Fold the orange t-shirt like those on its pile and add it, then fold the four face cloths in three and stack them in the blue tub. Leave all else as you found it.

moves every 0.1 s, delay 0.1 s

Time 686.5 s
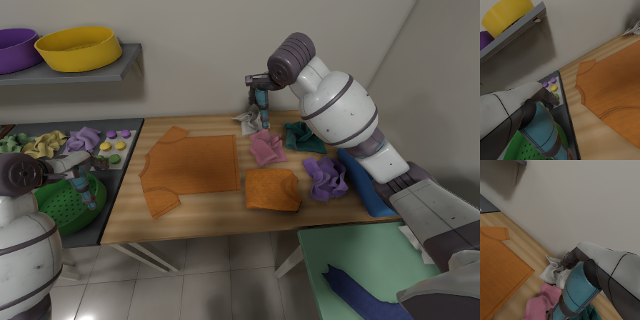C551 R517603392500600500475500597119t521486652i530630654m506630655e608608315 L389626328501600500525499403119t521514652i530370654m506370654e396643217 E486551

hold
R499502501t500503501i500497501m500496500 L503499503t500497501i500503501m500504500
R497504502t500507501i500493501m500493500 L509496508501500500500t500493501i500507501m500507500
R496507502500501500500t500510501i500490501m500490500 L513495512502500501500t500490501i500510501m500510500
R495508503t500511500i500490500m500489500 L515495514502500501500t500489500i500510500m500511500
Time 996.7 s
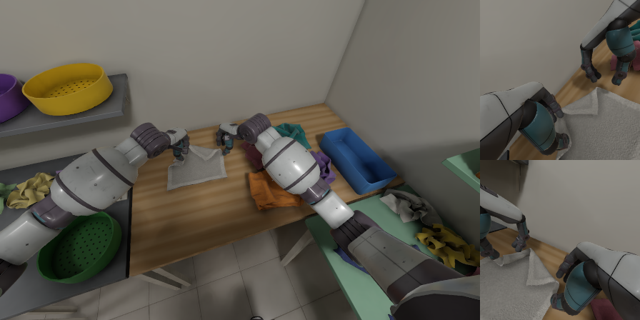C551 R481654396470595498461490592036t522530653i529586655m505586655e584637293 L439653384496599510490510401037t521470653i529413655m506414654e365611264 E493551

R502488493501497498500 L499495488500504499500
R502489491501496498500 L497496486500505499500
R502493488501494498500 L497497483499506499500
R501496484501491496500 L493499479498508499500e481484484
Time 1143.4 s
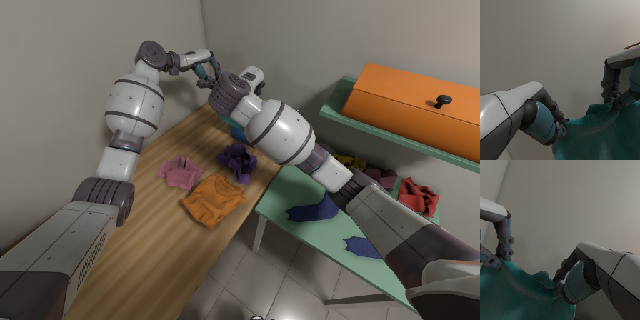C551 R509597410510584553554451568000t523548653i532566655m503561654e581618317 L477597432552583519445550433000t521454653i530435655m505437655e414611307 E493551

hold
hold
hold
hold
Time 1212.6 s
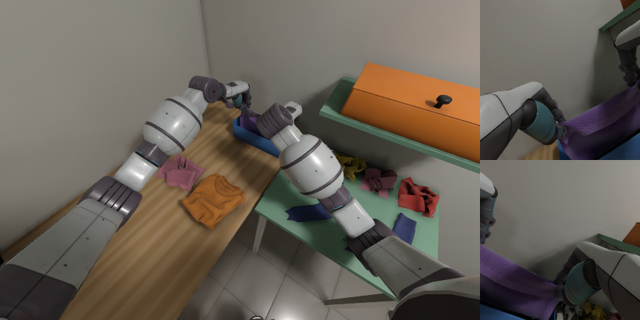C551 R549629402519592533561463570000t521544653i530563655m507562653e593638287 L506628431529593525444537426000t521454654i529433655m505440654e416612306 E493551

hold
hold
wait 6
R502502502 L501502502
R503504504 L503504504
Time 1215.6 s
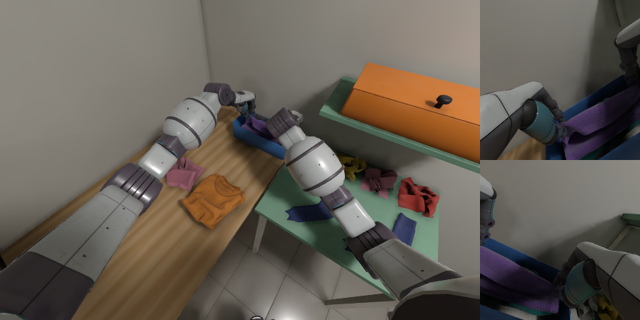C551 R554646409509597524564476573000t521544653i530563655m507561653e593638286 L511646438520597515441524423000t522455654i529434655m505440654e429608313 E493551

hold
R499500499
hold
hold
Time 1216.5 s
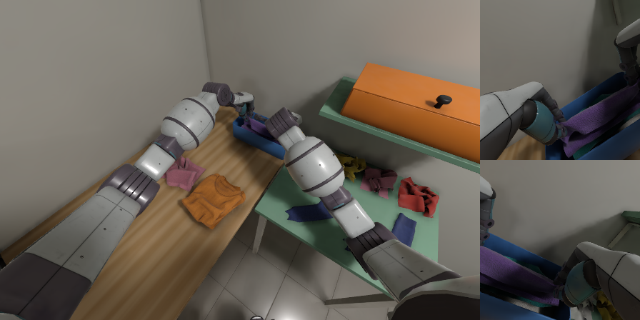C551 R552647407508597522564478574000t521544653i530563655m507561653e593639285 L509646436519597513441522422000t522455654i529434655m505440654e427609312 E493551

R497501496 L496500496
R498503498499500501500 L497502498499500500500
R500504500498500501500 L500504501498500501500
R502505502497500502500 L502505503497500502500
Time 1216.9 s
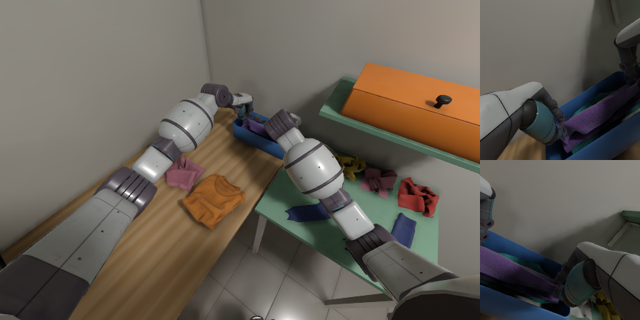C551 R551647406507598521564479574000t521544653i530563655m507561653e592640285 L508647435519597512441521422000t522455654i529434655m505440654e427609312 E493551

R503506504497500503500 L502506503497500503500
R503506504497500503500 L503505503497500502500
R503503504498500502500 L503504504497500502500
R503502504498500502500 L503503504498500502500
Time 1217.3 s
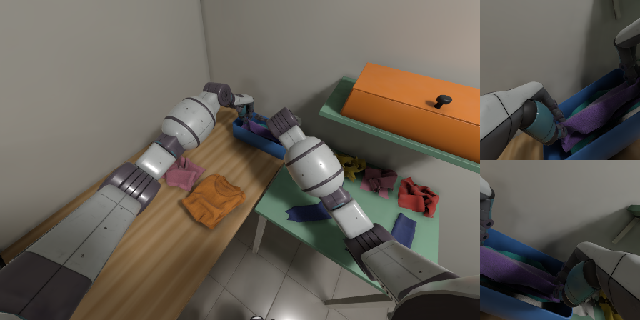C551 R552650407504599517565485574000t521544653i530563655m507561653e592639285 L509649436516598508440516421000t522455654i529434655m505440654e430607314 E493551

R502502504 L502502504498500502500
R502502503499500501500 L502502504
R502501503499500501500 L502501503499500501500
hold
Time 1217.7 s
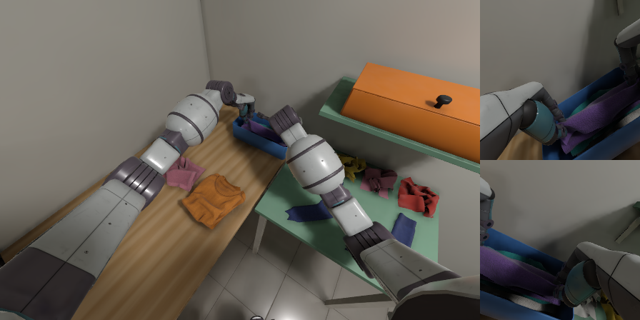C551 R553651408502599515565487575000t521544653i530563655m507561653e591639286 L510650438514599505440513421000t522455654i529434655m505440654e433604316 E493551

hold
hold
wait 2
Rt505533486i499478490m500493496 Lt503466485i499522490m502508495
Rt503516494i500495497m499505499 Lt501484493i500507496m501496498
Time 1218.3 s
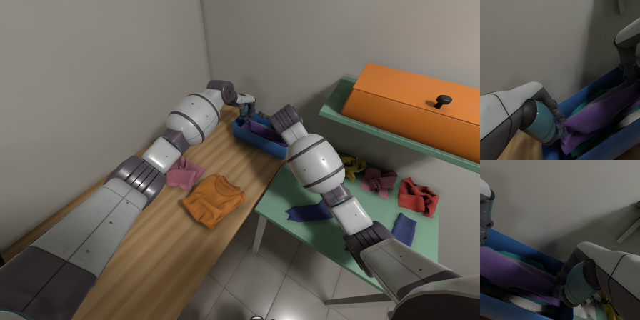C551 R553651408502599514565488575000t521544653i530563655m507561653e591639286 L510650438514599505440512421000t522455654i530434655m505440654e433604316 E493551

Rt501497499i500514500m499514501 Lt499505498i499489499m501486500
Rt501489500i500519500m500515501 Lt498513499i499482500m501483500
Rt501486501i500519499m500519502 Lt499516501i499483500m501481501
Ri500512499m500515501 Lt500511501i499490500
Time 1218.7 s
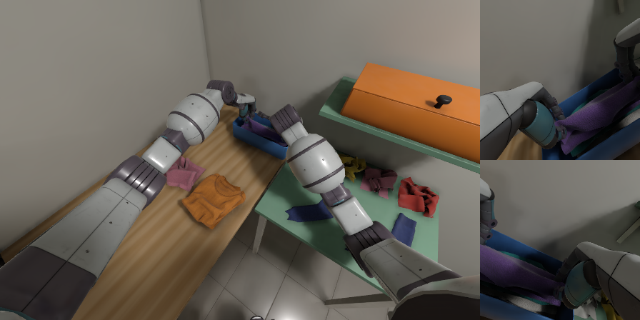C551 R553651408502599514565488575017t521539653i530577655m506575654e591639286 L510650438514599505440512421019t521462652i530421655m506425654e433604316 E493551

Rt500496500i500503499m500507500 Lt500503501i499498500m500495501
Rt500499500i500499500m500501500 Li500502500
Rt500501500m500498500 Lt500499500
Rt500505500i500501501m500499500
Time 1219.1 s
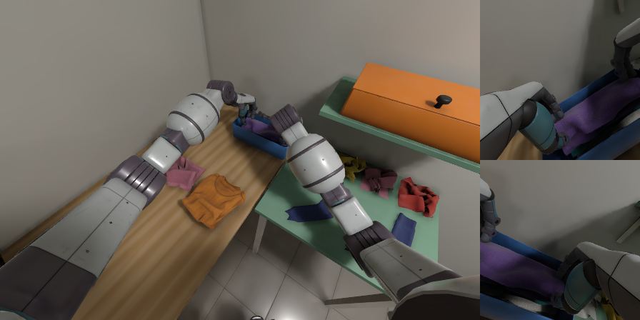C551 R553651408502599514565488575032t521532653i530584654m506585654e591639286 L510650438514599505440512421032t521468654i530416655m506416655e433604316 E493551

Rt500509499i500499500
Rt500507499
Ri500499499m500499499
Rt500501500m500499500
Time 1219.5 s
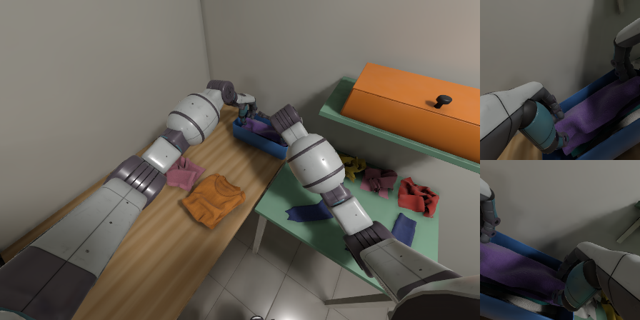C551 R553651408502599514565488575023t522540652i530583654m506584654e591639286 L510650438514599505440512421031t521467653i530417655m506417655e433604316 E493551

R500499500 L500498500
R500495500 L500495500
R500491500t500499500 L500491501
R500488500i500501501 L500488500e496494503
R500486500501500499500t500498500 L500485500501500499500e493495502
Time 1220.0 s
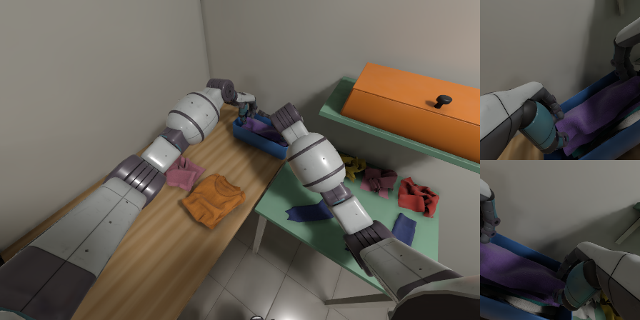C551 R553648408502599514565488575023t522539653i530583654m506584654e591638287 L510648438514599505440512421031t521467653i530417655m506417655e432603317 E493551

R499483499502500498500t500494501i500500501m500499500 L500483499503500498500
R499482498503500497500i500499500 L499482498504500497500
R498481498504500496500e505496504 L498481498504500496500
R498481498504500496500t500498500 L498482498504500497500
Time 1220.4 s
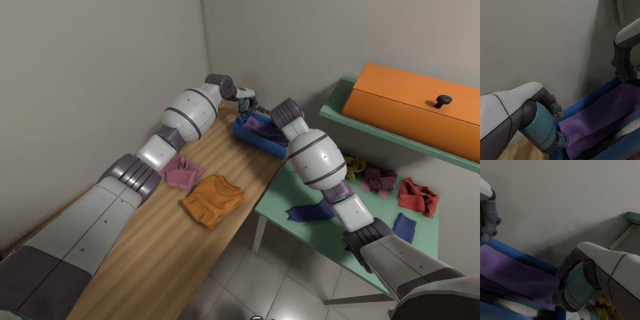C551 R553641408505598518565483574028t521534653i530584655m506583654e592637289 L510640437516598509441517421030t521467653i530417655m506417655e428604316 E493551

R498485498504500497500 L499485497503500497500
R499488498503500498500 L499488498503500497500
R499491498502500498500 L499490499
R500493499 L499494499502500499500
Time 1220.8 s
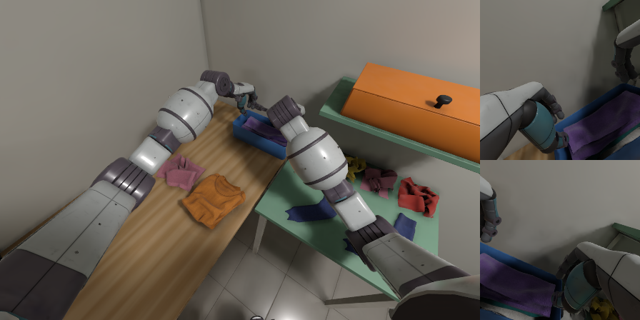C551 R553635407509597523564477573029t521533653i530583655m506583654e593636290 L510634437521597514442524422030t521467653i530417655m506417655e425605314 E493551

R500497500
hold
hold
hold
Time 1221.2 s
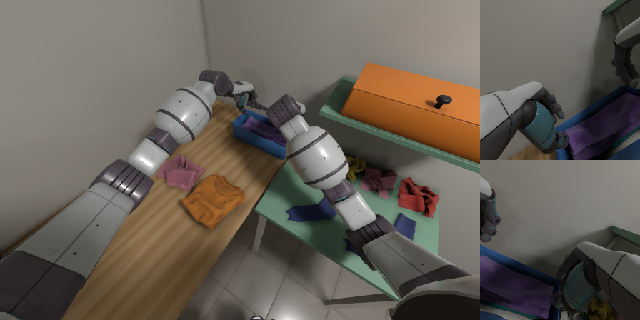C551 R553633407510597523564476573029t521533653i530583655m506583654e593636290 L509633437521597515442525423030t521467653i530417655m506417655e424605314 E493551

Le505503499
L501500500e514510496
Le521516494
Le524517493
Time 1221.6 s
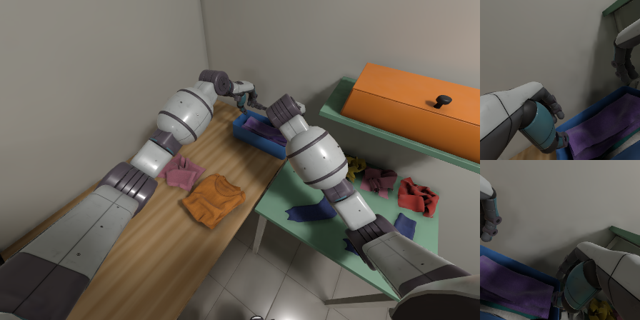C551 R553634407510597523564476573029t521533653i530583655m506583654e593636290 L510633437521596515442525423030t521467653i530417655m506417655e429609313 E493551

Le525516493
L501499500500500500500e526514493
Le521510495
hold
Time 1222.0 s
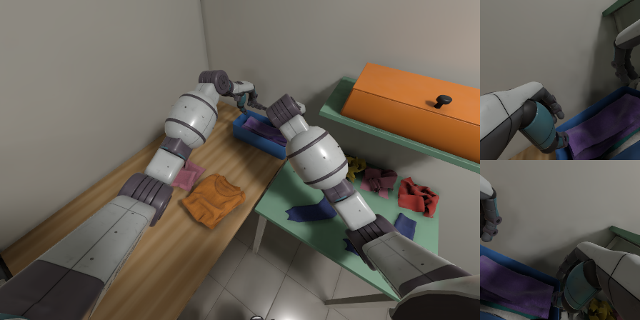C551 R553634407510597523564476573029t521533653i530583655m506583654e593636290 L510633437522596515442525423030t521467653i530417655m506417655e439615310 E493551

L500499500
hold
hold
hold
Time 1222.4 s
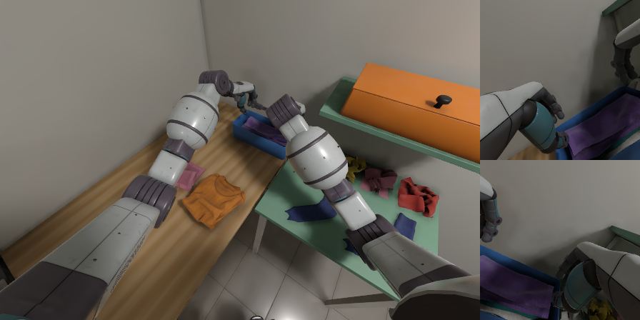C551 R553634407510597523564476573029t521533653i530583655m506583654e593636290 L510633437522596515442525423030t521467653i530417655m506417655e440615309 E493551

R494498497501498499500t500497500i500503500m500503500 L494497497500499500500t500502500i500497500m500498500e489500499
R487496493501497499500t500494500i500506500m500507500 L487495494501498500500t500506500i500494500m500494500e476501497
R482495491501496500500t500491500i500509500m500509500 L482493492501497499500t500509500i500491500m500491499e468500495
R481494490501495500500t500492500i500508500m500508500 L482493491501497499500t500509500i500492500m500492500e467499494
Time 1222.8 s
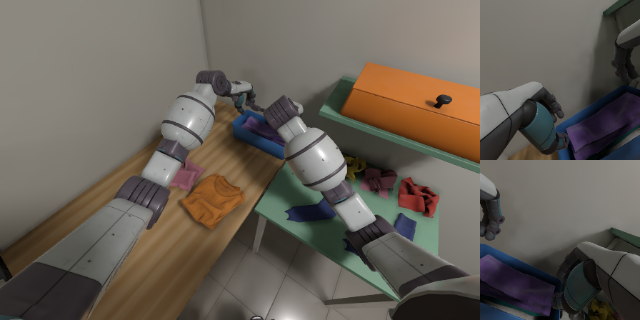C551 R548632405509596525561475575041t521528653i530589655m506589654e592637289 L505631434521596517444526421041t521473653i530411655m506411655e431615308 E493551

R480494490501494500500 L481492490501497499500m500495500e465497493
R479495489501494500500t500497500 L480493489501496499500e465498491
R476495488501493500500 L478492488502496498500t500501500e470502488
R474495487501493500500 L475493486502496498500e475508485
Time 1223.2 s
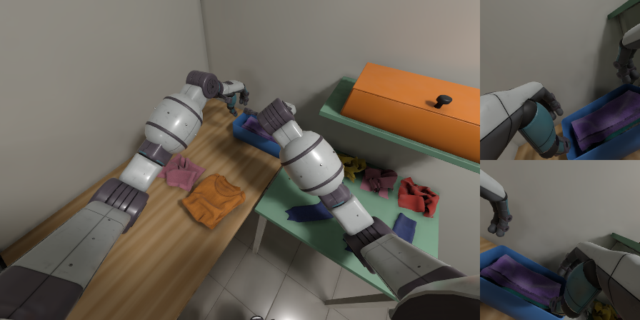C551 R539630400507596528554473580051t521522653i530594655m506594654e591638288 L497628430521596520449529419052t521478653i530406655m506406655e417615304 E493551

R470495486502492500500 L472494484501495498500
R467496484502491500500e495503499 L470495483501494498500
R464497483501491500500e493503499 L468497482502494499500
R462499482501491501500e489504498 L466499480501495499500
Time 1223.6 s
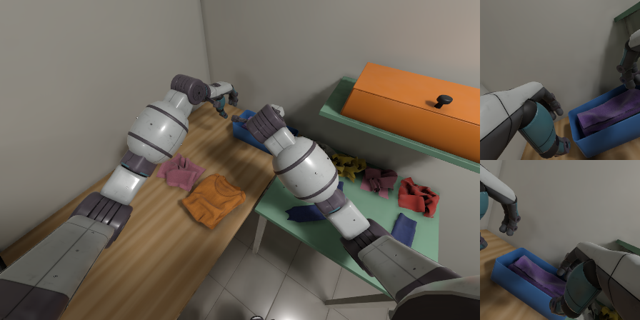C551 R525628394504595531543471585051t521522653i530594655m506594654e589639288 L484625423522594525456532416052t521478653i530406655m506406655e408620295 E493551

R458500481500491502500e485506497 L462501478500495498500
R455501480500491502500e483506498 L459502475500496498500
R451502478500490502500e481507498 L457504473500496499500
R449503478500490502500e480507497 L455505472500495499500
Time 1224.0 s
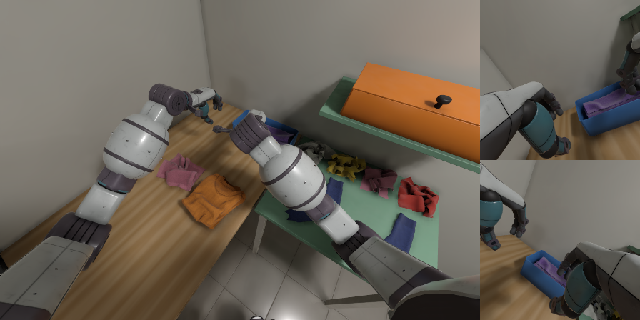C551 R506628385498595531532471590051t521522653i530594655m506594654e582642287 L468626413522594527463534413052t521478653i530406655m506406655e395624283 E493551

R449503478501490502500e479507498 L455506472499495498500
R449503478501489503500e479506498 L455506471499495498500
R450505479500489503500e479506497 L456510471499496499500
R452503480500490502500e479505498 L457509472500496499500
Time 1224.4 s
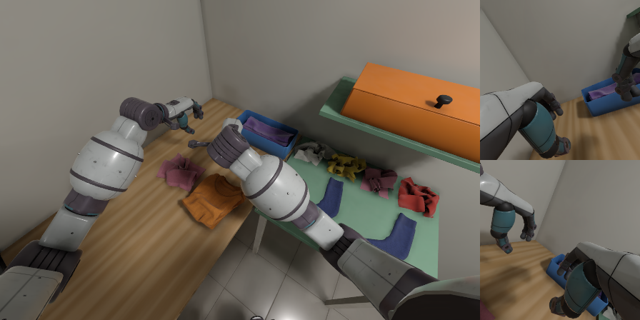C551 R484630376490594531519471594051t521522653i530594655m506594654e573644286 L449629400522593528470534411052t521478653i530406655m506406655e382626266 E493551

R455504482500490502500e481504498 L460509473500495499500
R458506483500490502500e484504497 L463512474499495498500
R463506486500491503500e487503497 L467511477499496498500
R466507487500492503500e489502497 L471511480499497499500
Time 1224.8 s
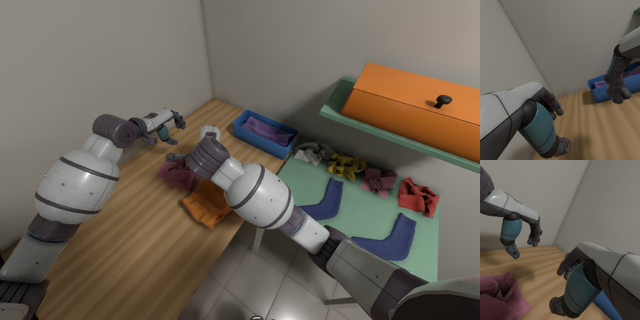C551 R466632369483594530506471595051t521522653i530594655m506594654e565646285 L433633390522593530477535409052t521478653i530406655m506406655e373626250 E493551

R471511489500494502500e489503497 L475513482499497500500
R474513491500496501500 L478514485499498500500
R477519492500497500500 L482518486498499500500
R480521494 L484518489498500500500
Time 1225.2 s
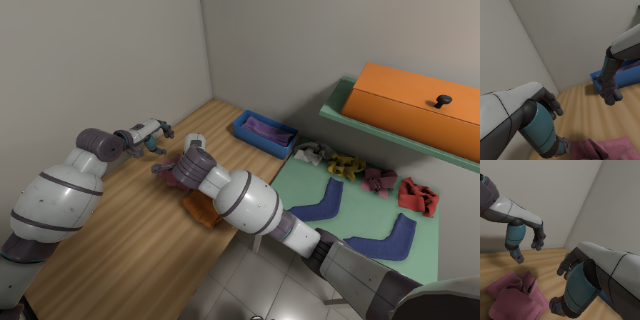C551 R454637365480594529500471596051t521522653i530594655m506594654e560647283 L423639382522593529480533408052t521478653i530406655m506406655e367625240 E493551

R484524494500499500500 L486522490
R486524495500499501500 L488522491498500501500
R487523496500498501500e500503494 L490521492
R489521496e500502496 L491519493
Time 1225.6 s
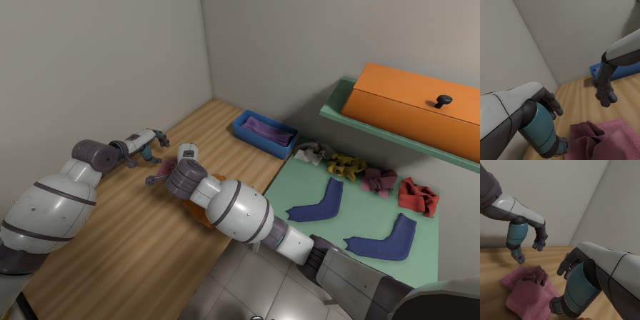C551 R448647362479594528498471596051t521522653i530594655m506594654e558649279 L418648378521594527479531407052t521478653i530406655m506406655e365624234 E493551

R490520497e499502495 L492519493499500500500
R491518497500499500500 L493517494
R494510499 L496510497499500500500
hold
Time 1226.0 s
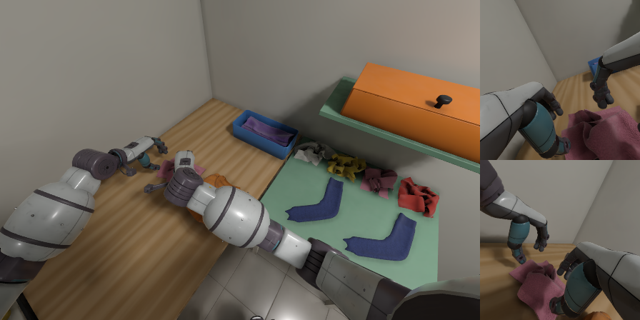C551 R444654361480594528497471596051t521522653i530594655m506594654e557650278 L415655376521594526479530407052t521478653i530406655m506406655e364624231 E493551

hold
R501500500
hold
Le511511499
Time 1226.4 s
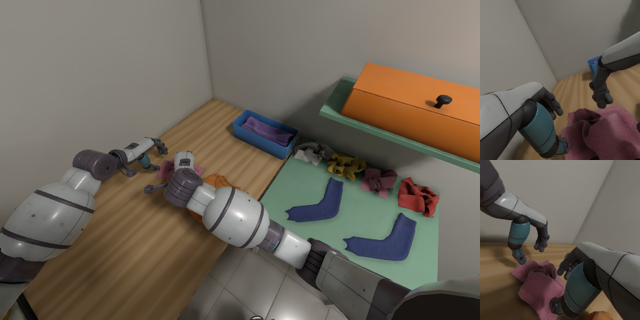C551 R444654361479594528497471596051t521522653i530594655m506594654e557650278 L415655376521594525479530407052t521478653i530406655m506406655e364624231 E493551

Le521520498
Le526524498
Le527523499
Le529523500
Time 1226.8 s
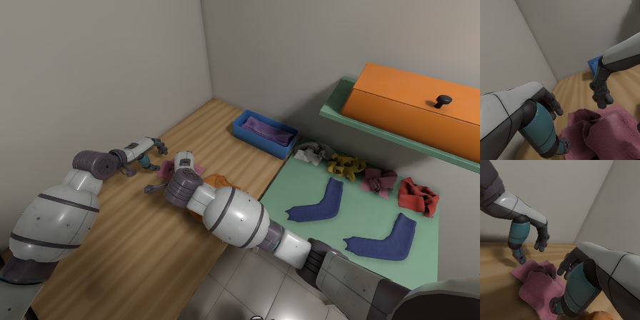C551 R444654361479594528497471596051t521522653i530594655m506594654e557650278 L415654376521594525479530407052t521478653i530406655m506406655e374633230 E493551

L500500500e530522501
Le529520502
L501501500e520513502
Le509505501
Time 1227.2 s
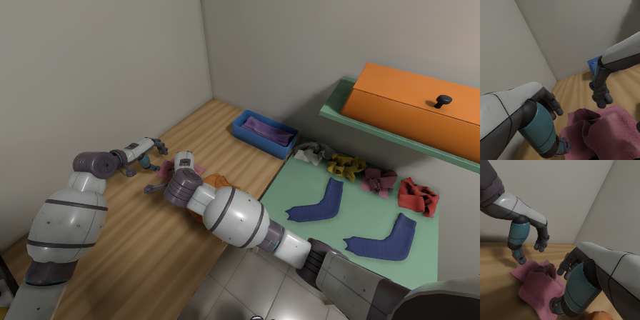C551 R444654361479594528497471596051t521522653i530594655m506594654e557650278 L415655376522594525479530407052t521478653i530406655m506406655e385641230 E493551

hold
hold
hold
hold
